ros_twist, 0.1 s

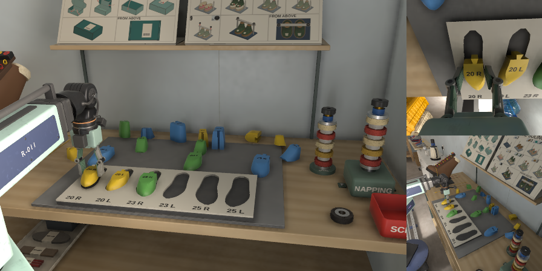R 439 289 54, -1 0 -100, 60 -80 0, 45. Base. Camera 38 -641 532, 63 68 -37, 73 -68 -2

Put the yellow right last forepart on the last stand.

twist: {linear: {x: -0.001, y: -0.001, z: -0.023}, angular: {x: 0.00, y: 0.00, z: 0.00}}
gripper: {position: 0.033}
cmd_vel: {linear: {x: 0.000, y: 0.000}, angular: {z: 0.00}}
